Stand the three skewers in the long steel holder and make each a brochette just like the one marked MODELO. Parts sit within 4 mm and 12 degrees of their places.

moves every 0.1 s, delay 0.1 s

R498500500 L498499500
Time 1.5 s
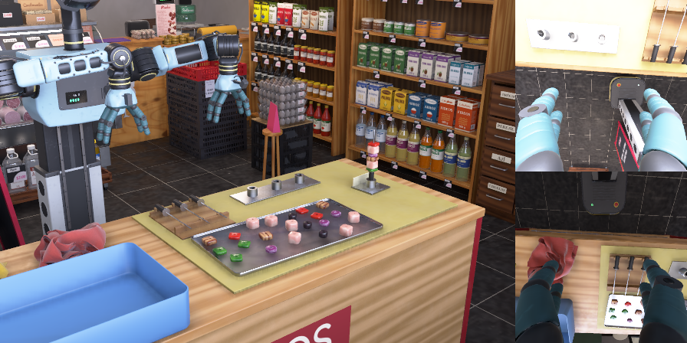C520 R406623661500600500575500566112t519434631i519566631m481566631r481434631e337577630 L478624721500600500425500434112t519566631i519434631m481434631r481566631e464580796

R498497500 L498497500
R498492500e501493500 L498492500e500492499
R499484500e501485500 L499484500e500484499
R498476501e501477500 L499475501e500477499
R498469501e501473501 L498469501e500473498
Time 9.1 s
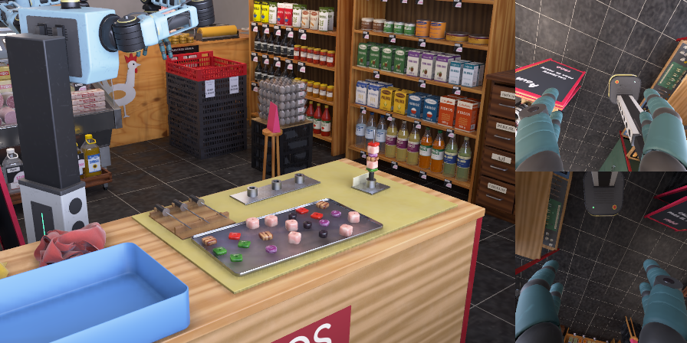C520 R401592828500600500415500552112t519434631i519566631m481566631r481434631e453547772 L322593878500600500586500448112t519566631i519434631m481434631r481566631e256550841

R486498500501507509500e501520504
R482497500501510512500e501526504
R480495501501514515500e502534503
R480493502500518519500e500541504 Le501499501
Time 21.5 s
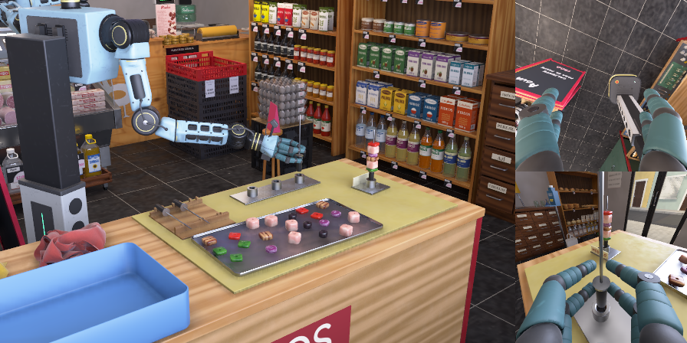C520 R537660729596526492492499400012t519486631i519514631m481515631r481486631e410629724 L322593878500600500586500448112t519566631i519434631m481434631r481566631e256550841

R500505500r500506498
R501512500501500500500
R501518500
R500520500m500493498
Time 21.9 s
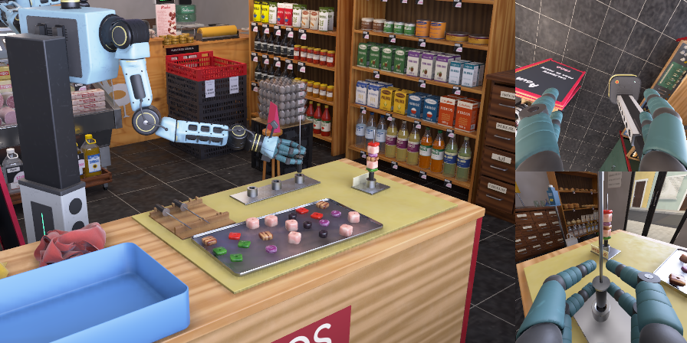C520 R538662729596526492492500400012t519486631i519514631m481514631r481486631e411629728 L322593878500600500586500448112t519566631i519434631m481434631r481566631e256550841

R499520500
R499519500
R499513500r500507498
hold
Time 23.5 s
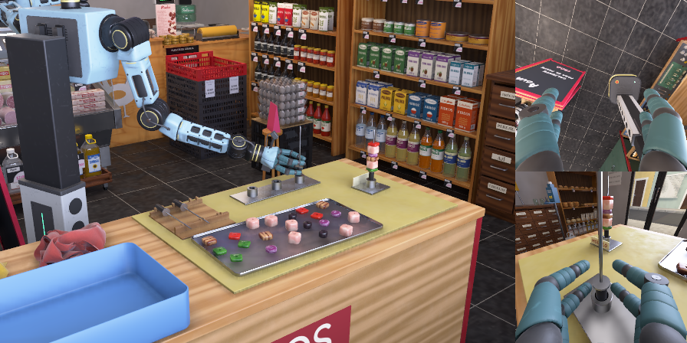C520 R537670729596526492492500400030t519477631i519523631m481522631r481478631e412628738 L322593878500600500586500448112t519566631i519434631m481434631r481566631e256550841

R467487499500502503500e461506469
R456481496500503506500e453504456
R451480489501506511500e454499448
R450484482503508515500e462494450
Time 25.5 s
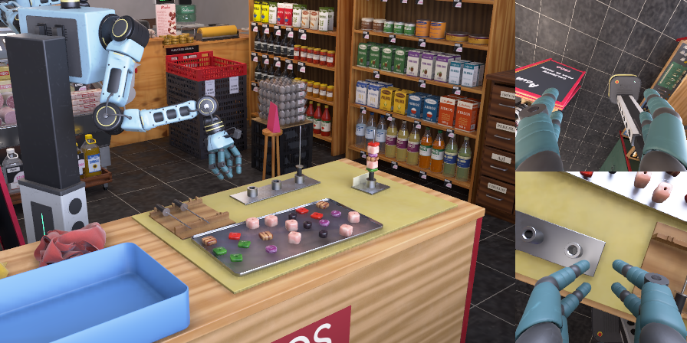C520 R477664689525595483445500417030t519477631i519523631m481523631r481477631e388621698 L322593878500600500586500448112t519566631i519434631m481434631r481566631e256550841

R468503466512511516500
R466503465513511516500
R464503464513510516500
R462504462514510515500
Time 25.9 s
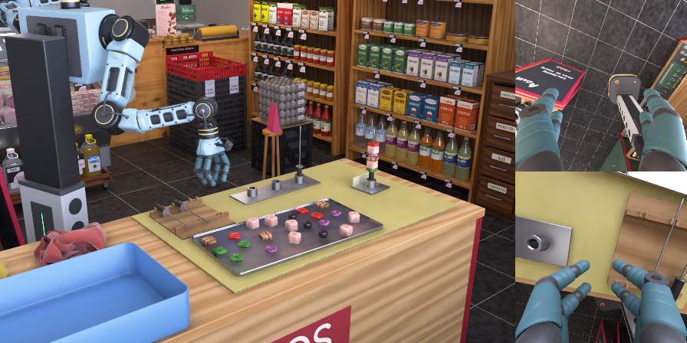C520 R465665678505600496434500425030t519477631i519523631m481523631r481477631e389620695 L322593878500600500586500448112t519566631i519434631m481434631r481566631e256550841

R461505462513510514500e497486478
R462506463512509512500e494482475
R469506470509507509500e495484479
R478507479507505506500
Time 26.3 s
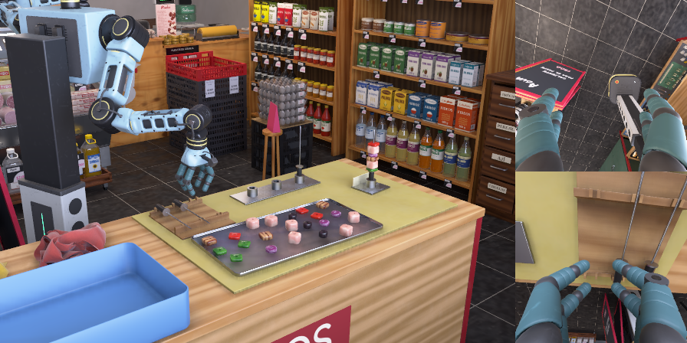C520 R452667665489599512426500432030t519477631i519523631m481523631r481477631e388615687 L322593877500600500586500448112t519566631i519434631m481434631r481566631e256550841

R488505489
R494504495501501502500
R498502498500500501500
hold
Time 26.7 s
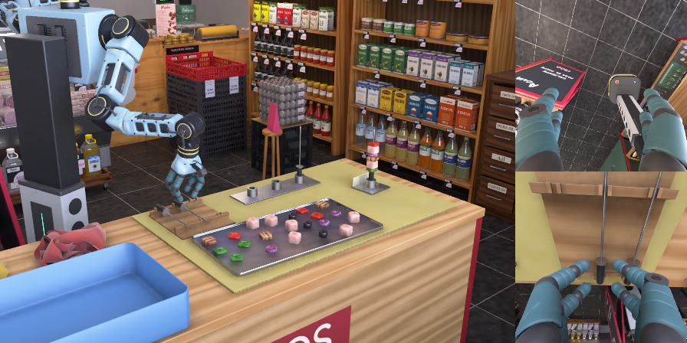C520 R447669661485597517424500435030t519477631i519523631m481523631r481477631e388614686 L322593877500600500586500448112t519566631i519434631m481434631r481566631e256550841

R500500499
hold
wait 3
R501500501
hold
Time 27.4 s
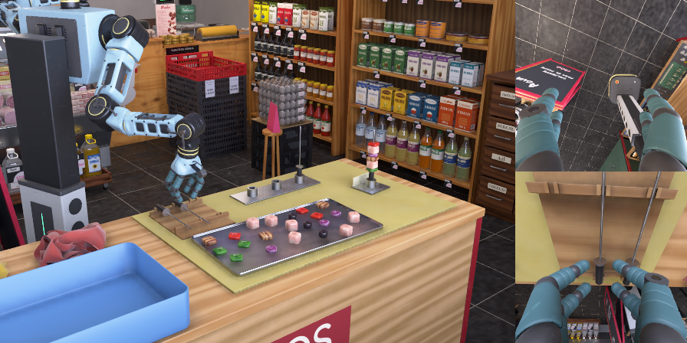C520 R447669661485597517424499435030t519477631i519523631m481523631r481477631e388614686 L322593877500600500586500448112t519566631i519434631m481434631r481566631e256550841

hold
hold
R501507500500502500500
R501515500500504500500
R501523500500504500500
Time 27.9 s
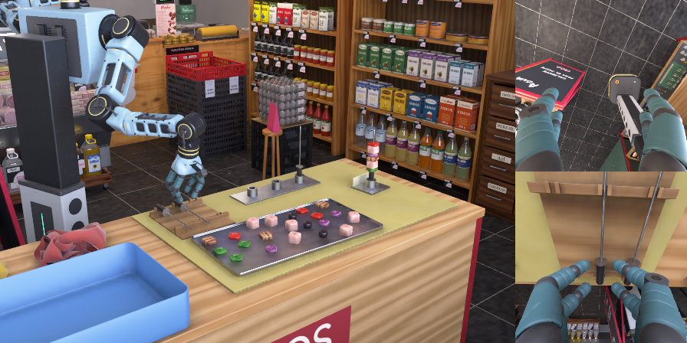C520 R448670661485597517423499436030t519477631i519523631m481523631r481477631e388614687 L322593877500600500586500448112t519566631i519434631m481434631r481566631e256550841

R501528500
R501525500
R500519499
R499511499
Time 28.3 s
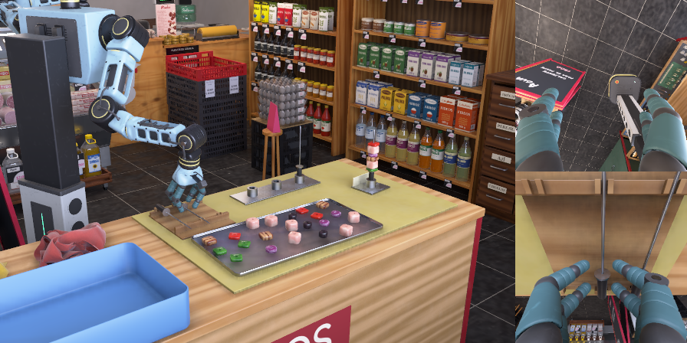C520 R448679661485597518422499438030t519477631i519523631m481523631r481477631e390616688 L322593877500600500586500448112t519566631i519434631m481434631r481566631e256550841

hold
hold
R500500500
hold
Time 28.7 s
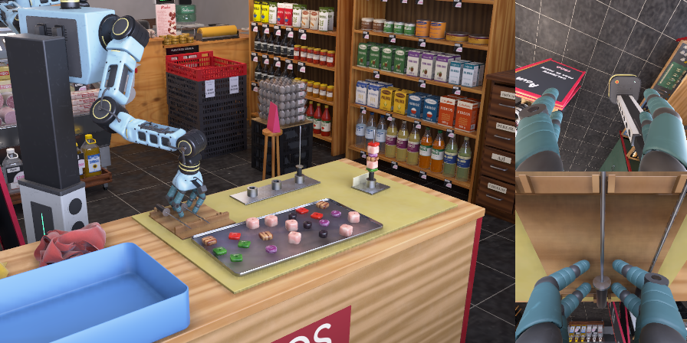C520 R448681661485597517422499438030t519477631i519523631m481523631r481477631e390616688 L322593877500600500586500448112t519566631i519434631m481434631r481566631e256550841

Rt500505500i500495500m500496500r500505500
hold
Rt500505500i500495500m500496500r500505500
Rt500505500i500495500m500496500r500505500
Ri500495500m500496500r500504500
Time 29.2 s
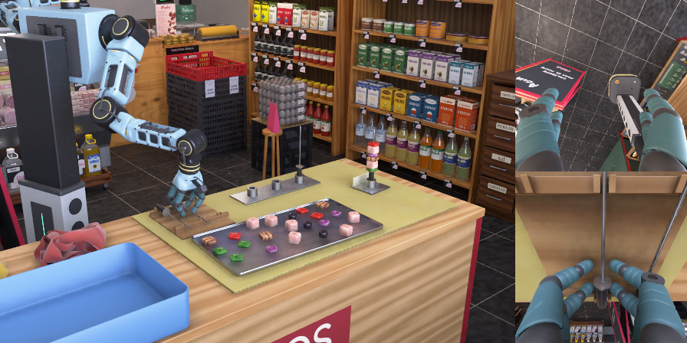C520 R448681661485597517422499438018t519483631i519517631m481518631r481483631e390616688 L322593877500600500586500448112t519566631i519434631m481434631r481566631e256550841

Rm500496500r500503500
Rt500502499i500496498m500497499r500504498
Rt500504498i500493497m500493497r500508497
R500498500t500504498i500493497
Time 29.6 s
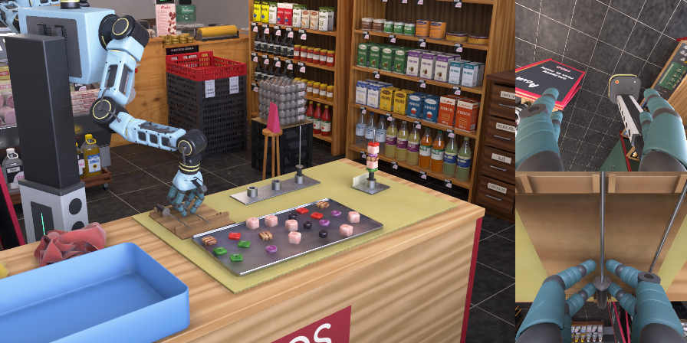C520 R448681661485597517422499438009t519487630i519512630m481516630r481486630e390616688 L322593877500600500586500448112t519566631i519434631m481434631r481566631e256550841

R500490500t500504499m500493498r500507498
R501480501500500499500t500502500
R508471508496497496500i500499500
R517466516492493493500t500495502i500506503m500498501r500499501
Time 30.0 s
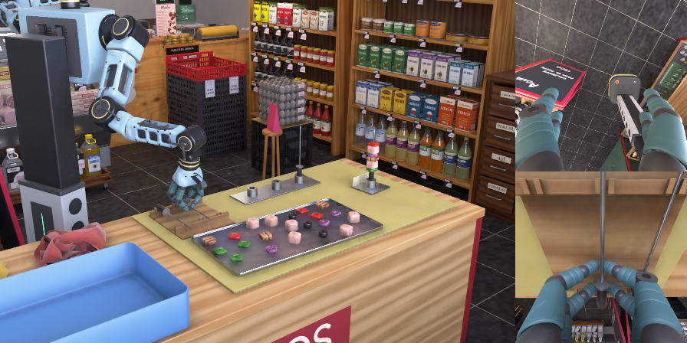C520 R449675662487598516422500437001t519491629i519507628m481516631r481487630e389616688 L322593877500600500586500448112t519566631i519434631m481434631r481566631e256550841

R526466523489490490500i500507503
R530469527487488488500
R532474528487487487500m500497500
R531477528487487486500m500497499
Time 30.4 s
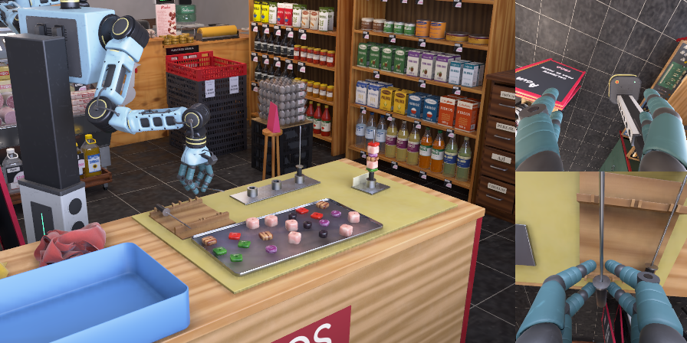C520 R459664670499600500431499427012t519486631i519514631m481515632r481485632e386616690 L322593878500600500586500448112t519566631i519434631m481434631r481566631e256550841

R530481526488487485500m500497499e495501504
R529482525489487485500m500497499r500502499
R528484524490487484500m500497499
R527486523490487484500r500503499
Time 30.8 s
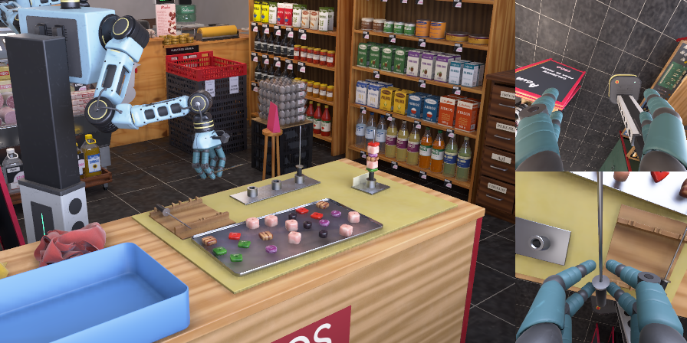C520 R469657679518598487443500418012t519486631i519514631m481515632r481484632e385617692 L322593878500600500586500448112t519566631i519434631m481434631r481566631e256550841

R526487523490487483500r500503499
R526488523491487483500
R526489522492487483500m500496498r500504499
R526491521492487482500e493500505
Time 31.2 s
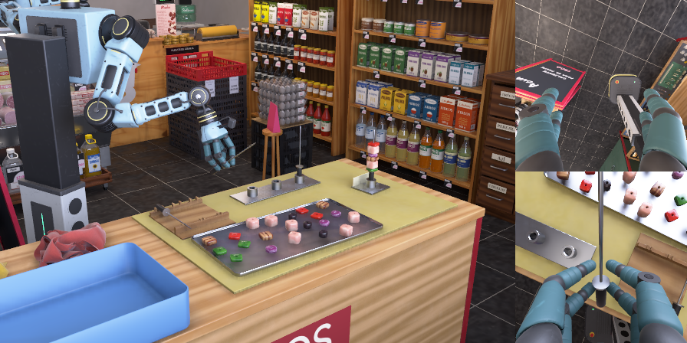C520 R479653688539590481457500410012t519486631i519514631m481515631r481485632e383618694 L322593878500600500586500448112t519566631i519434631m481434631r481566631e256550841

R526493520493487482500
R526494520494487481500r500504498
R527495520494487481500r500505498
R527496520495487481500
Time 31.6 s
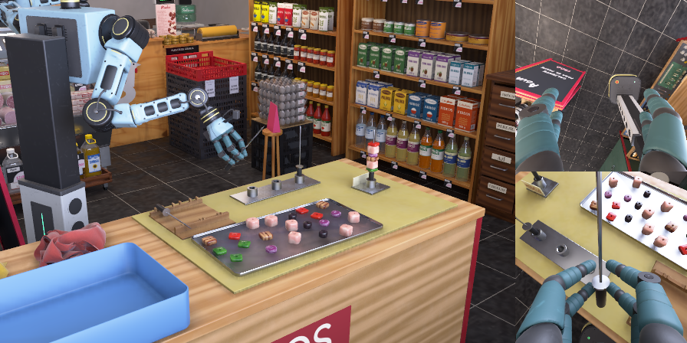C520 R489650695561577482471500404012t519486631i519514631m481515631r481485631e380619697 L322593878500600500586500448112t519566631i519434631m481434631r481566631e256550841

R528497520496487481500
R528499519497487481500e499501503
R529501519497487480500e502501501
R530503518498487480500r500505499e506502500
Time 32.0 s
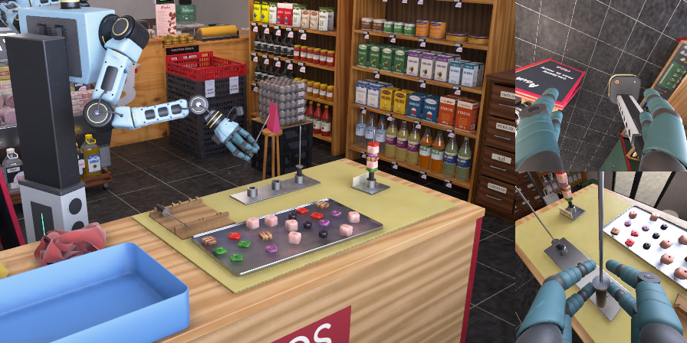C520 R499649703579560489487500401012t519486631i519514631m481515631r481485631e380619698 L322593878500600500586500448112t519566631i519434631m481434631r481566631e256550841

R532507518498486480500m500495499
R533510518499486481500
R534516517500487481500r500505498
R532522516501488482500
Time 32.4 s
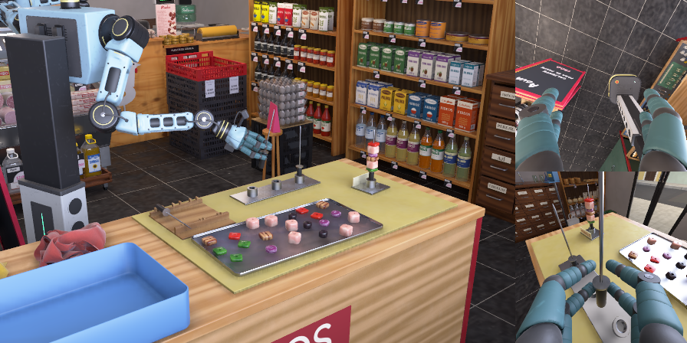C520 R511652710592540502503500400012t519486631i519514631m481515631r481485631e386621699 L322593878500600500586500448112t519566631i519434631m481434631r481566631e256550841

R524524511501491486500m500495498
R514522505501494490500r500505498
R506515501501496495500
R502508499501498497500m500494498
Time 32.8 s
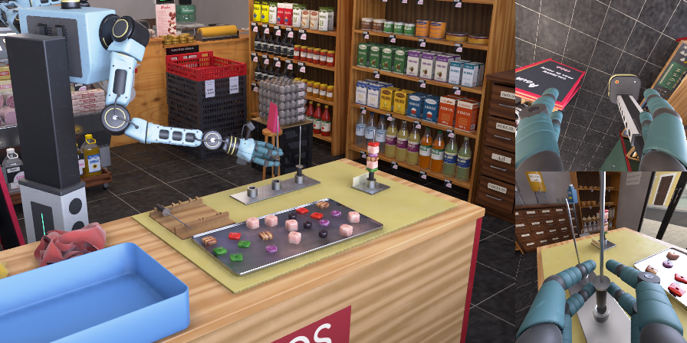C520 R518659714596527511512500401012t519486631i519514631m481515631r481486631e392623699 L322593878500600500586500448112t519566631i519434631m481434631r481566631e256550841

R500503499
hold
hold
Rr500506499
hold
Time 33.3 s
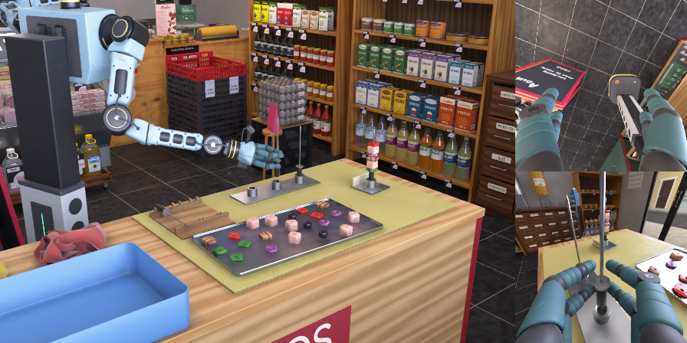C520 R518659714596526512513500401012t519486631i519514631m481515631r481486631e393623699 L322593878500600500586500448112t519566631i519434631m481434631r481566631e256550841

R499500498
Rm500493497
Rr500506498
hold
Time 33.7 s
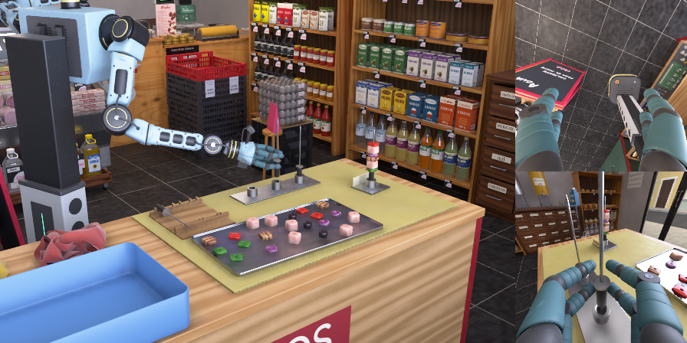C520 R518660714596526512513500401012t519486631i519514631m481515631r481486632e393623699 L322593878500600500586500448112t519566631i519434631m481434631r481566631e256550841

hold
R499506499r500506497
R499513500
R499519500m500493498
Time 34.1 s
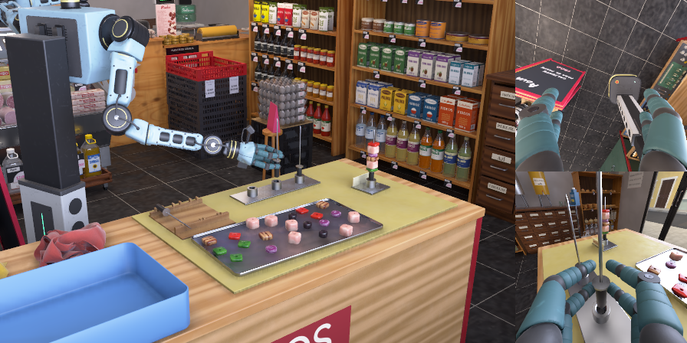C520 R518661714596526512513500401012t519486631i519514631m481514631r481486631e393623700 L322593878500600500586500448112t519566631i519434631m481434631r481566631e256550841

R499521500
R499522499
R499520499
R499514499
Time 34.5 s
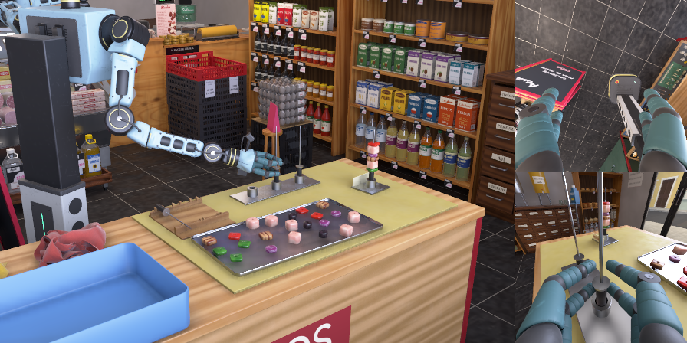C520 R518668714596526512513500401012t519486631i519514631m481514631r481486631e395624702 L322593878500600500586500448112t519566631i519434631m481434631r481566631e256550841

hold
hold
Rr500507498
hold
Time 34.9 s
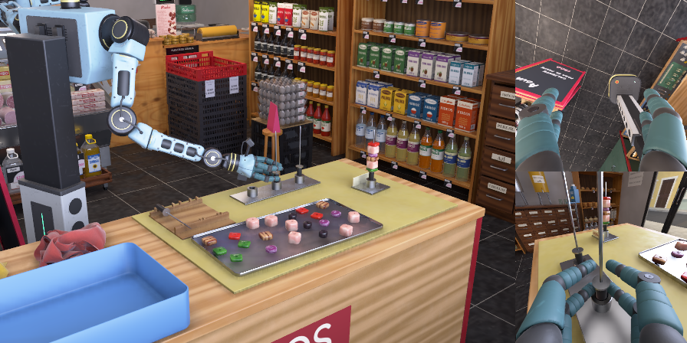C520 R517670714596526512513500401012t519486631i519514631m481514631r481486631e395625703 L322593878500600500586500448112t519566631i519434631m481434631r481566631e256550841

Rt500494500i500506500m500499498r500500498
Rt500491500i500509500m500503498r500496498
Rm500505498r500494498
Rm500505499r500494499
Rm500505501r500495501
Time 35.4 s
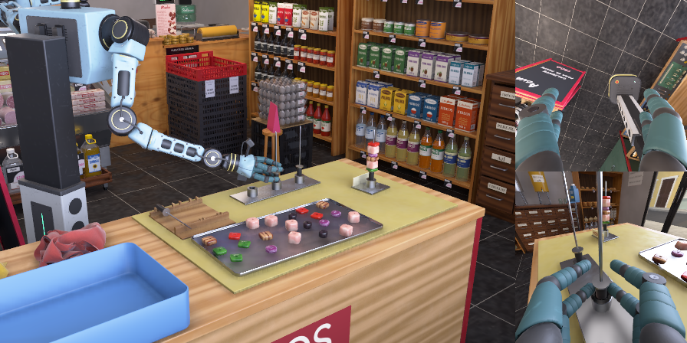C520 R517671714596526512513500401028t519477631i519522631m481518629r481482629e395625703 L322593878500600500586500448112t519566631i519434631m481434631r481566631e256550841

Rm500504502r500496502
R499499498
R491497497r500499501
R482494496
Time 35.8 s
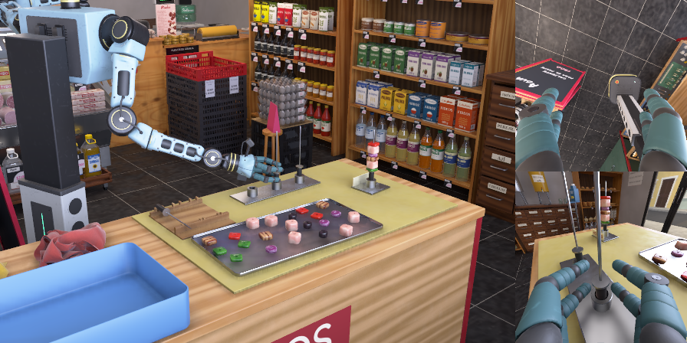C520 R517670714596526512513500401030t519477631i519523631m481523631r481477631e395624702 L322593878500600500586500448112t519566631i519434631m481434631r481566631e256550841

R473490493499501501500
R469486487499502503500
R472483476499505507500
R478480465499508512500
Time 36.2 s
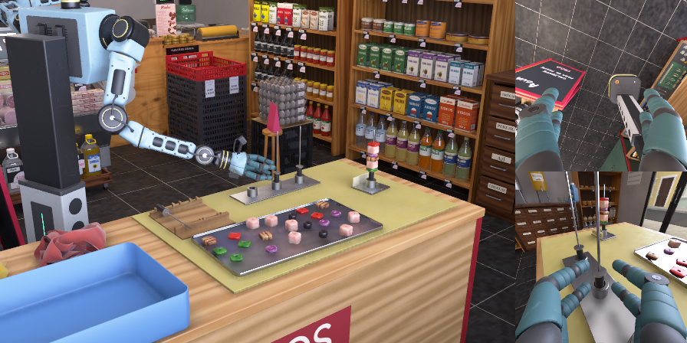C520 R508667711595529510511499401030t519477631i519523631m481523631r481477631e384621700 L322593878500600500586500448112t519566631i519434631m481434631r481566631e256550841

R483480459500510516500
R484480457500512518500e487481476
R483483459501512518500
R482485461501513518500
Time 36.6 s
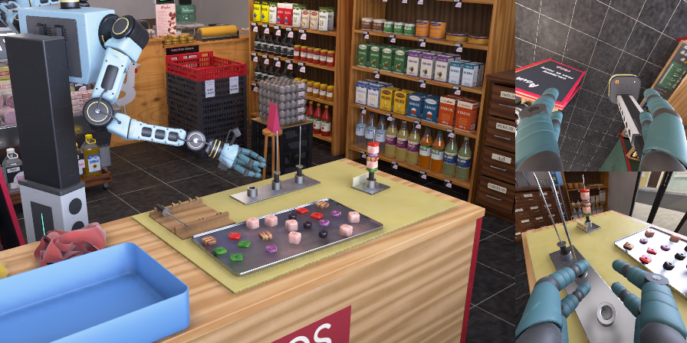C520 R502660697589546499499500400030t519477631i519523631m481523631r481477631e379615692 L322593878500600500586500448112t519566631i519434631m481434631r481566631e256550841

R481487464502512519500
R481488466502512519500
R480490467503512519500
R479492468504513519500
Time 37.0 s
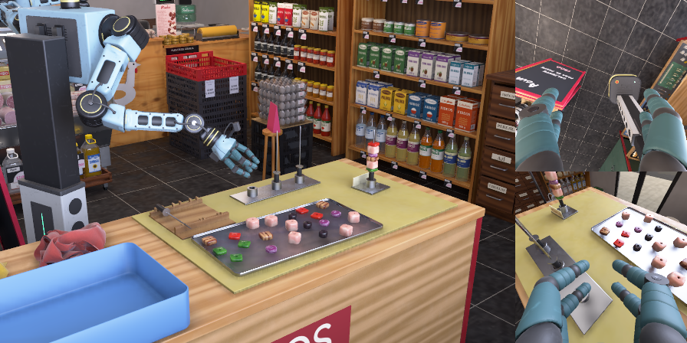C520 R495656684575565488484500401030t519477631i519523631m481523631r481477631e378609685 L322593878500600500586500448112t519566631i519434631m481434631r481566631e256550841

R478494470505513519500e504494492
R477496471505513519500e505501499
R475497472506512518500e506505502
R474498473506512518500
